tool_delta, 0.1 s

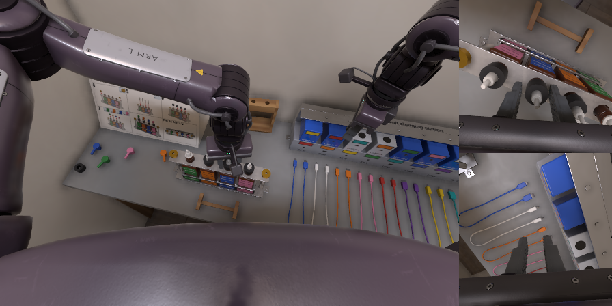R 327 452 313, 0 100 0, 54 0 84, 22. L -1 533 257, 0 100 0, -100 0 -10, 38. Base. Camera 678, 0 88 48, 100 0 0

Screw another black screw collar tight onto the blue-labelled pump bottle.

R500500500500500500500 L500500500500500500492 B500500500
